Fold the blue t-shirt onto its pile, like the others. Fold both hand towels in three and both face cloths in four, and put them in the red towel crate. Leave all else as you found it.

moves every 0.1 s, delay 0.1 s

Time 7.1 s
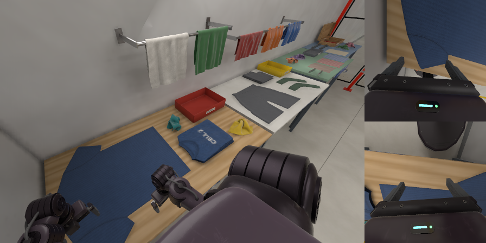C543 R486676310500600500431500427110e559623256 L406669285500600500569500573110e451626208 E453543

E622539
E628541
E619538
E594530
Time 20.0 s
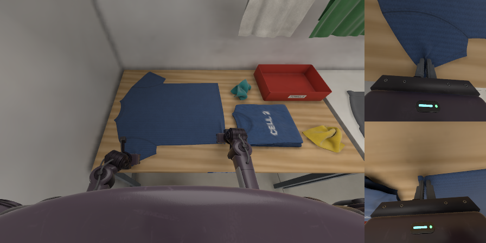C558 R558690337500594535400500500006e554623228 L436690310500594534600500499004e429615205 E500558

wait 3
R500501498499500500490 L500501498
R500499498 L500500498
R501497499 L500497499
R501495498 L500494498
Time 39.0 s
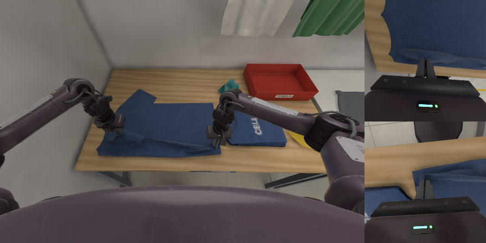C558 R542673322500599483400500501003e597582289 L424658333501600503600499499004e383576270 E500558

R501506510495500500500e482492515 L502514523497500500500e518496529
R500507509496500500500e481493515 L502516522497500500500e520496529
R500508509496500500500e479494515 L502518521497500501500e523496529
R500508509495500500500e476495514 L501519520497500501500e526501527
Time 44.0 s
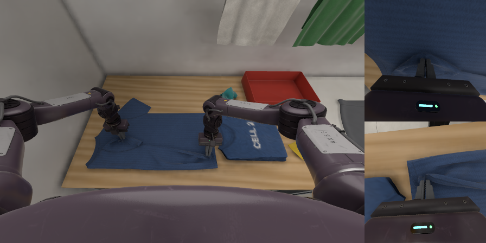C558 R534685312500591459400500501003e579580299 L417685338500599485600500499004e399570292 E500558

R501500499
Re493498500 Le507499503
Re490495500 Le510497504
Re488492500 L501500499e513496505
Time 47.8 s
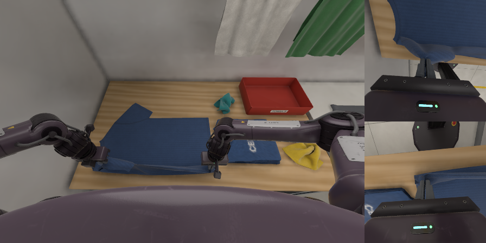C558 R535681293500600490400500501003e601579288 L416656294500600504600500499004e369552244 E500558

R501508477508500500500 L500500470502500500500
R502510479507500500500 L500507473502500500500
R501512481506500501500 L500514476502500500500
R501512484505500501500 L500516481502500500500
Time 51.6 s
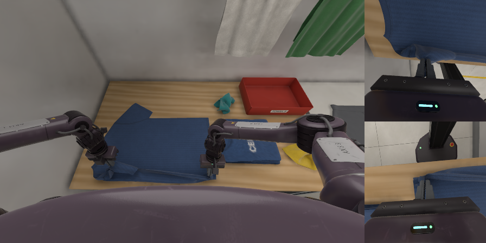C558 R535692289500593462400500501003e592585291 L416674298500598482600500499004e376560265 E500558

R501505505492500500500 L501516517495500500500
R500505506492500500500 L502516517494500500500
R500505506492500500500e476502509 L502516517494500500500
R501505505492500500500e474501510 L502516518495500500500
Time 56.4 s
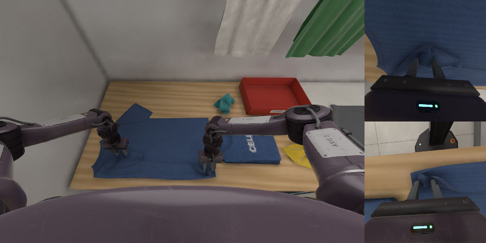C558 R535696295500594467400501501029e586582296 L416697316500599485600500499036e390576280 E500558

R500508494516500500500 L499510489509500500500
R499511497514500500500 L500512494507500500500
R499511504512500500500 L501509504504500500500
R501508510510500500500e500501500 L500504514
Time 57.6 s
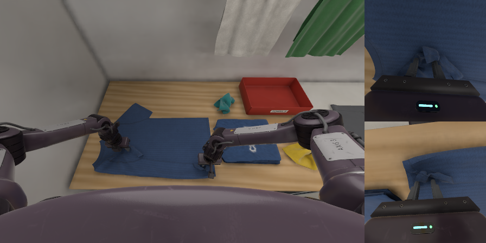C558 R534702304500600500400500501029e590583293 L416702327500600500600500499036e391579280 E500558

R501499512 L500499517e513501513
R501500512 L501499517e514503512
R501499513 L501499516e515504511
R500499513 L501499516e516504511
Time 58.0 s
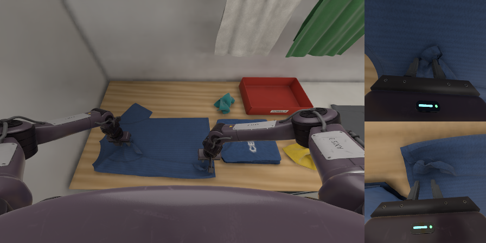C558 R534702310500600500400500501029e589582294 L416702335500600500600500499036e396580285 E500558

R500499514 L500499517e517504511
R501498514 L500497517e517503511
R501493515 L501491516e514500511
R501487515 L501486515e510496510
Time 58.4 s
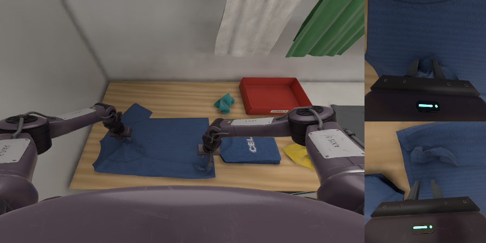C558 R534701316500600500400500501029e586582296 L416702343500600500600500499036e402581289 E500558

R501484513 L501484513
R501485510e499490505 L500484509
R500489506e498492504 L501488506
R500493504e497496503 L501493503
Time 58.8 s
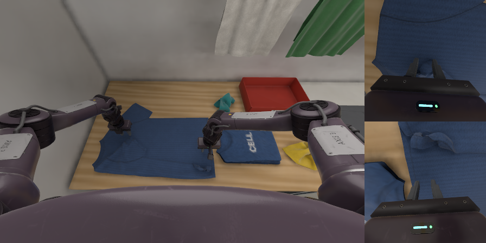C558 R534695322500600500400500501029e586578297 L416696349500600500600500499036e404579292 E500558

L501496501
hold
hold
hold
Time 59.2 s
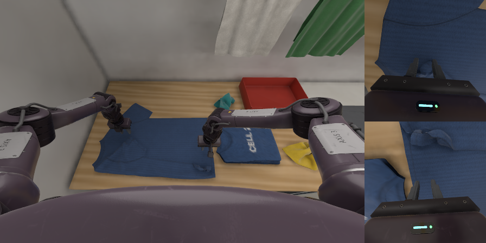C558 R534694324500600500400500501029e586577298 L416694350500600500600500499036e404578292 E500558

hold
hold
R501500500 L500499497
hold
R500500500
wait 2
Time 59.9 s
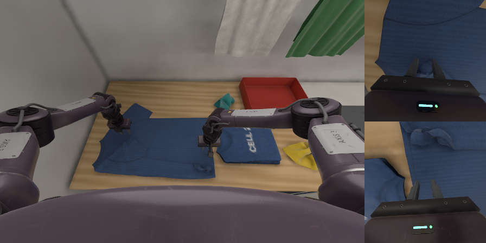C558 R534694324500600500400500501029e586577298 L416694350500600500600500499036e404578292 E500558

R501499497500500501520 L500498495500500500524
R501499496 L498498491
R501499493 L495499485
R500499490 L493499478
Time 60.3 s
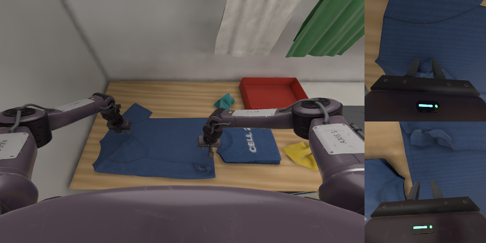C558 R534694323500600500400500501029e587577297 L415694348500600500600500499036e402577291 E500558

R500500488 L490499472
R500500486 L489500469
R500499485 L490501468
R500499486 L490501469
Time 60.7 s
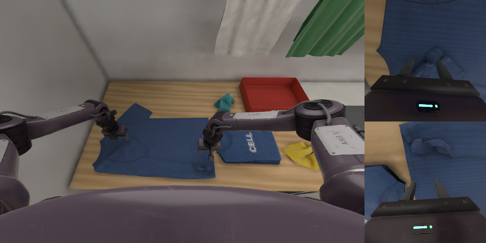C558 R534694319500600500400500501049e589578297 L411694337500600500600500499060e393576283 E500558

R500500486 L491500472
R501500487 L492501474
R501500488 L493502477e491495490
R500500487e499499501 L494504479
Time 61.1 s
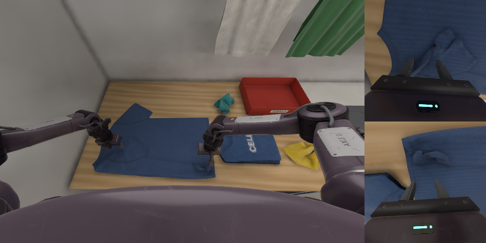C558 R534694313500600500400500501049e590578295 L406695325500600500600500499060e385574275 E500558

R500499488 L494506482
R499499489 L495509484
R500500489 L495510485
R500500489 L496509486
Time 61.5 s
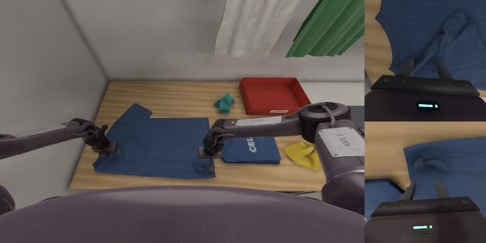C558 R533694308500600500400500501049e591578295 L403698317500600500600500499060e382573272 E500558

R500500491 L497507486
R500499491 L499504486
R501499492 L499502485
R501500494 L499500484
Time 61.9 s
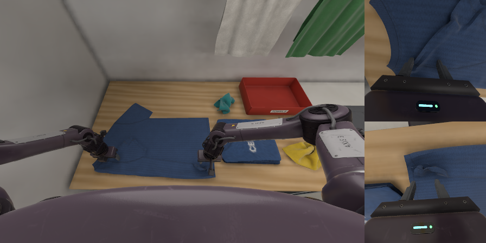C558 R533694304500600500400500501049e592579294 L402702312500600500600500499060e381574269 E500558

R501500494 L500499483
R501499494 L500499483
R501499495 L500499484
R501500495 L500499487
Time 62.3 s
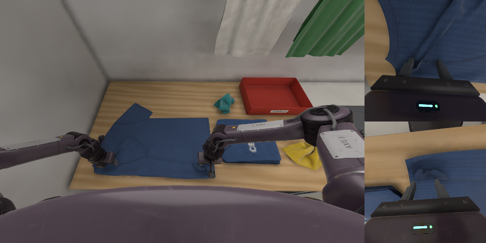C558 R533694302500600500400500501049e593579294 L401702305500600500600500499060e379572265 E500558

R501500495 L501498492
R501500496 L501497496
R501500497 L501491498
R501499497 L501486499
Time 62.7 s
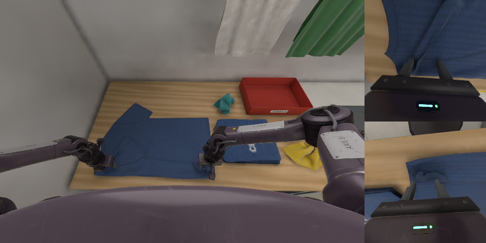C558 R533694301500600500400500501049e593580293 L401702301500600500600500499060e378571263 E500558

R501499497 L501484499
R501500497 L501485499
R500500497 L501490499
L500494499500500500500
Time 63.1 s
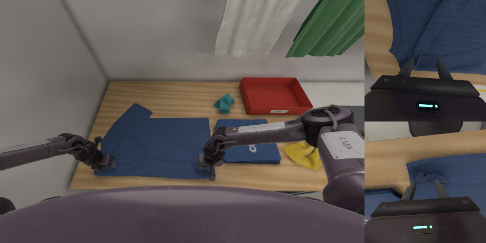C558 R533694300500600500400500501049e593580293 L401695301500600500600500499060e376568260 E500558

hold
hold
L501499499
hold
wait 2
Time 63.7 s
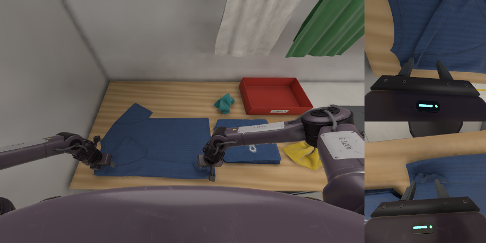C558 R533694299500600500400500501049e593580293 L401694301500600500600500499060e375567260 E500558

hold
L501499500
hold
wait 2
R501498501500498500480 L501498501500501500470
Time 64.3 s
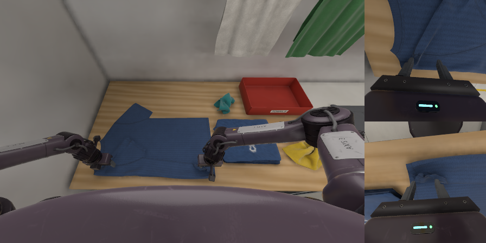C558 R533694299500600500400500501049e593580293 L401694301500600500600500499060e375567260 E500558

R500497504500496500500 L501497504500503500500
R499495508500493500500 L500494510501506500500
R499492512500490500500 L500492514500508500500
R498490516500487500500e492489510 L500489518500511500500
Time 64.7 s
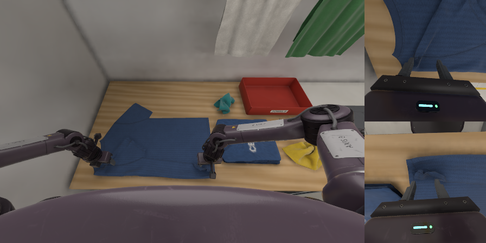C558 R532693302500600500400500493041e593579294 L401692305500600500600500493058e375567261 E500558

R498488519500485500500e491487511 L499487523500513500500e505497514
R497487521500484500500e491487510 L498487524500514500500e505497516
R496487521501483500500e490488510 L499487525500515500500
R497486522501482500500 L499486525500515501500
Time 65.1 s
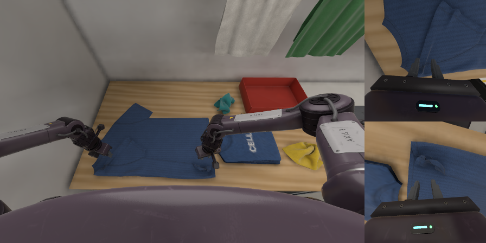C558 R531687311500600500405500470029e590573298 L400687315501600500596499473030e377565265 E500558

R497486522500482500500 L500485525500514501500
R497487521500482500500 L499486525500514500500
R497487521500483500500 L499486525500515500500
R497486522500483500500 L499486525501515500500
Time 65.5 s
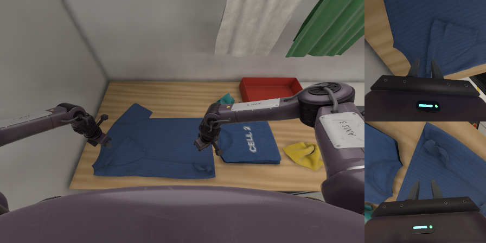C558 R529682321500600500417500444029e586568302 L399681327500600500588499452030e380565271 E500558

R497486522500482500500 L500486525501515500500
R497487521500482500500e486486508 L499486525500515500500
R497486521500483500500 L499486525500514501500
R496486522501483500500 L500486525500514501500
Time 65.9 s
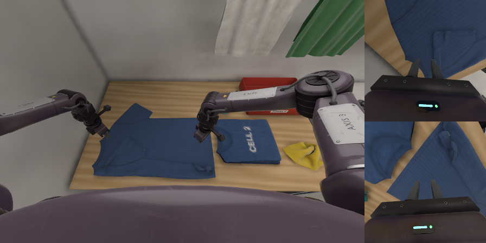C558 R527676331500600500435500424029e582562305 L399676338501600500574499433030e383564277 E500558

R497487521501482500500 L500486525500515500500
R497487521500482500500 L499485525500515500500
R497486521500483500500 L499486524500514500500
R497486521500483500500 L499486525501514500500
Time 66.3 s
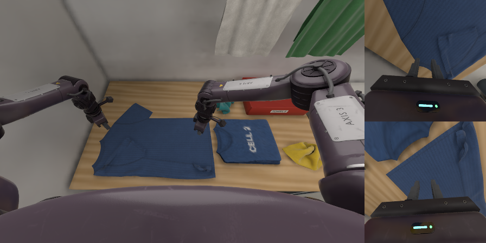C558 R525670341500600500458500409029e576557307 L398670350501600500557499418030e389562285 E500558

R497486522500483500500 L499486524501515501500e522495523
R497486521500482500500 L499485525500515501500e528495524
R497486521501482500500 L499485525500515500500
R497487521501483500500 L500486524500514500500
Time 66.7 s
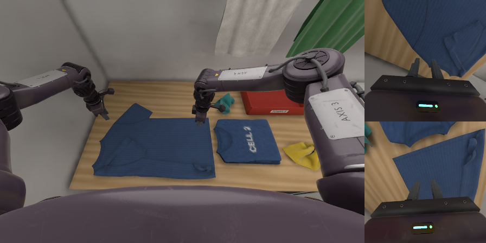C558 R524664351500600500485500401029e570553309 L397664362500600500536500407030e398560293 E500558

R497487520500484500500 L500487522500513501500
R497489516500486500500 L500489518500511501500
R499491512500489500500e487504500 L500490513501509500500
R500493507500493500500e490505501 L501492507501506500500
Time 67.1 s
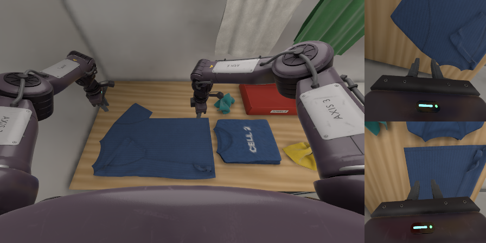C558 R522659360500600500508500400029e563550309 L396659372500600499518499402030e412561302 E500558

R500496503500496500500e490502499 L501494502500504501500
L502497498
L503498496
hold
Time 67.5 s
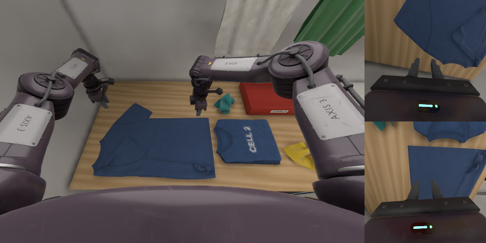C558 R521658362500600500513500401029e561550310 L396658375500600499513499401030e420564305 E500558

L502498495501500500500
hold
hold
hold
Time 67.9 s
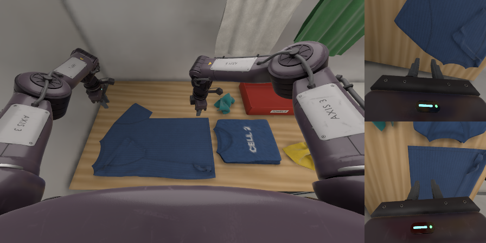C558 R521658362500600500513500401029e561550310 L396658375500600500513500401030e419563305 E500558

hold
hold
R502499498
hold
R502499498
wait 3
B504501497
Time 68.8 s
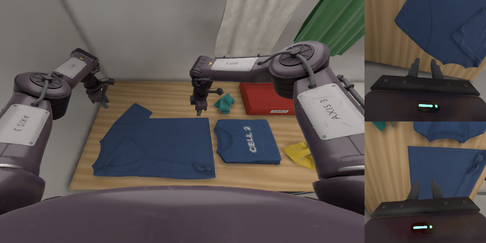C558 R522658362500600500513500401029e562550310 L396658375500600500513500401030e419563305 E500558

B512503489
B521505479
B528506472
B532507469
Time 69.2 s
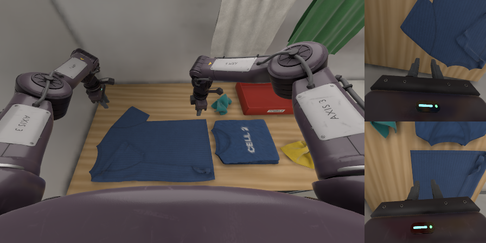C558 R522658363500600500513500401029e561550311 L396658376500600501513501401030e419564305 E500558

B531507470
B526506474
B518504482
B508502491
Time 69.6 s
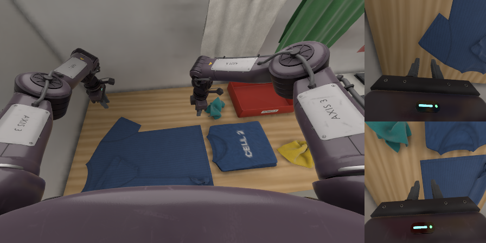C559 R522659361500600499513499401029e561550307 L396659374500600500513500401030e419563301 E500558

hold
R501497495501500500500 L503496489
L503498491500500500500
L503500494
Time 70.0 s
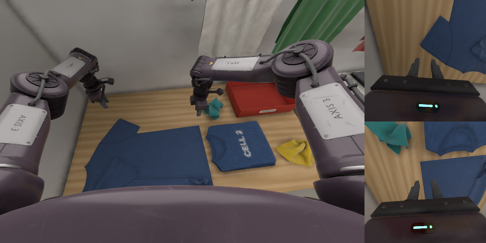C558 R522657362500600500513500401029e563549310 L396657375500600500513500401030e418563305 E500558

hold
L502499498
L502498497
L502497495
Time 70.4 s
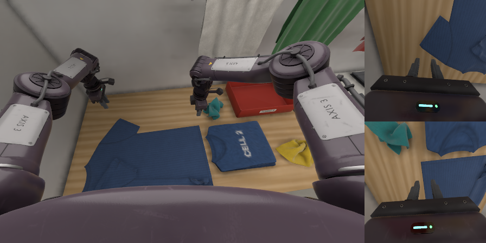C558 R522658361500600500513500401029e562550309 L396658374500600500513500401030e419563304 E500558

hold
hold
R501502499 L503501495
R501508499e495512500 L503507495e505511501
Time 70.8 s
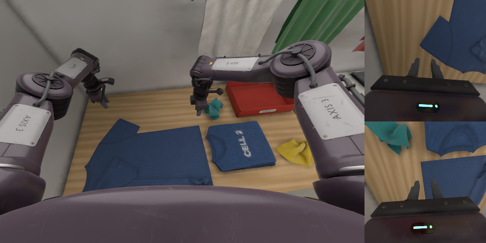C558 R522658362500600500513500401029e562550310 L396658375500600500513500401030e420564305 E500558

R501514499e496518500 L502513495e504518501
R502520498e495523500 L502518495e505523501
R501523498e494524500 L502521496e507525501
R501521498e494523500 L502520496e506524501
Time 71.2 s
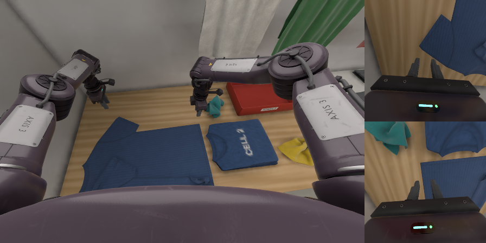C558 R522659362500600500513500401029e562550310 L396660374500600500513500401030e421564305 E500558

R501517498e496521500 L502515495e503520501
R501516498e496521500 L502514495e502520501
R502518498e496522500 L502516495e502521500
R502519498e496523500 L502518495e503522500
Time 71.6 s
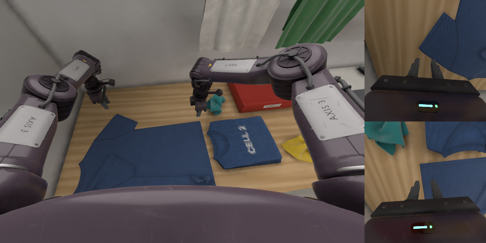C558 R522660362500600500513500401029e561550310 L396660375500600500513500401030e421564305 E500558

R501519499e495522500 L502518495e503522500
R501519499e495522500 L502517495e503522501
R501519498e496523500 L502518495e503522501
R501517498e497522500 L502516496e503521501
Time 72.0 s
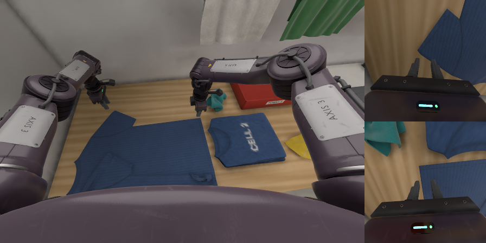C558 R522660362500600500513500401029e561550310 L396660375500600500513500401030e421564305 E500558

R501518498e496523500 L503517495e503522501
R501519498e496523500 L502518495e503522500
R502517498e496521500 L502516495e502520500
R501511499e497516500 L502509496e499514501
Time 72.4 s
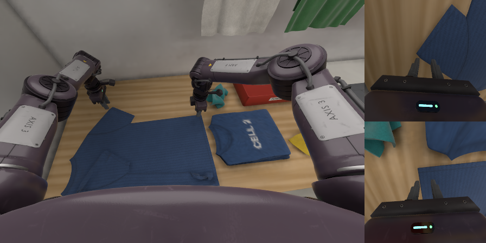C558 R522660362500600500513500401029e561550310 L396660375500600500513500401030e421564305 E500558

Le499507500
hold
hold
hold
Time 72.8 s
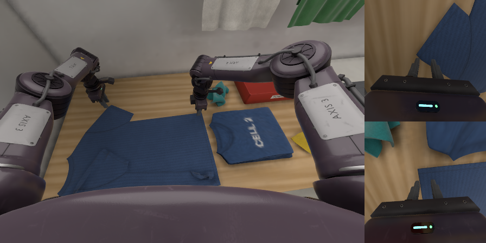C558 R522657362500600500513500401029e562549310 L396658375500600500513500401030e420563305 E500558

hold
R502502499 L503501496
R503504499 L503504496
R504508499 L504507496
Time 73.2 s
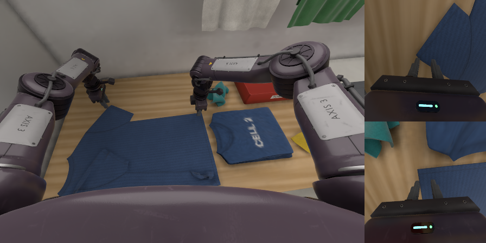C558 R522658362500600500513500401029e562550310 L397659375500600500513500401030e420564305 E500558

R505510500 L505509496
R504511499e496515499 L505509497
R503510499e496516499 L504508497
R503509499 L503507496e503506499
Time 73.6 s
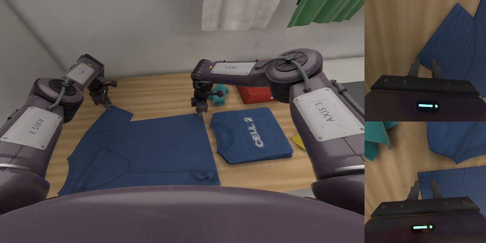C558 R523663362500600500513500401029e561553310 L398663375500600500513500401030e423568305 E500558

R502507499 L503506496e501504499
R501507498 L502505495
R501506498 L501505496
R501505499 L501504496
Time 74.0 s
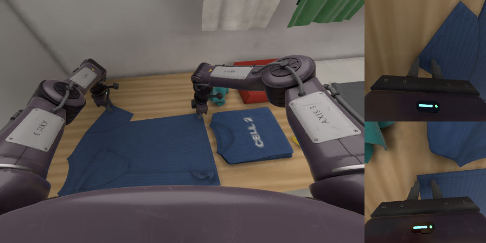C558 R523667362500600500513500401029e561557309 L398666375500600500513500401030e424569305 E500558

R501504499 L502503496e501503499
R501502498 L502501496e499499500
R501503498 Le499500500
L502502496
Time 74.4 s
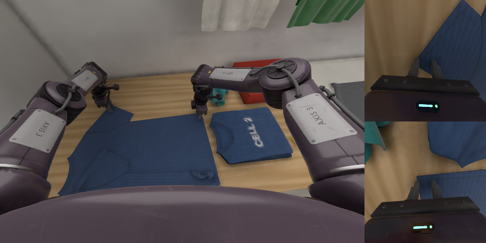C558 R523668363500600500513500401029e560558310 L398668376500600500513500401029e423570305 E500558

hold
hold
R501502498500500500497 L502502496500500500497
hold
hold
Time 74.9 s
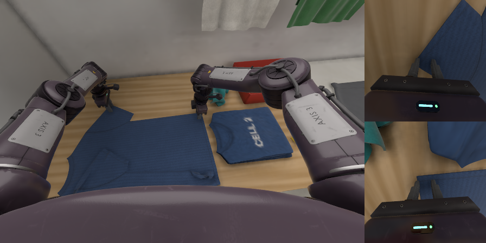C558 R523668363500600500513500401029e559558310 L398668376500600500513500401029e423570305 E500558

hold
R501502498500500500497 L502501495500500500497
hold
R501502499500500500497 L502502496499500500497
